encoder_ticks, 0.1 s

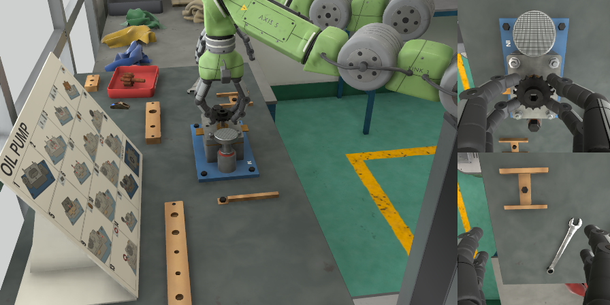R joints 33 -11 86 40 117 152 83, 445 -433 109, 0 0 -100, 100 1 0, 126, tips 19 -74 147, 18 74 147, -18 74 147, -18 -74 147. L joints -36 10 72 27 54 -140 -91, 490 -95 107, 0 0 -100, 100 -2 0, 33, tips 19 24 147, 18 -25 147, -18 -25 146, -18 24 146. Torso joints 819. Base. Camera 584 834 606, -10 -84 -54, -99 12 -2
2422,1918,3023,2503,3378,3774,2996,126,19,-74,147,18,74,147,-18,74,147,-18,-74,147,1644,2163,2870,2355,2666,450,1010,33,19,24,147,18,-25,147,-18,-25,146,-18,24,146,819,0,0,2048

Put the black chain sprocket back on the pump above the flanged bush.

2421,1918,3024,2503,3378,3774,2996,126,19,-74,147,18,74,147,-18,74,147,-18,-74,147,1645,2161,2869,2354,2662,455,1022,18,19,5,140,18,1,137,-18,0,137,-18,0,137,819,0,0,2048
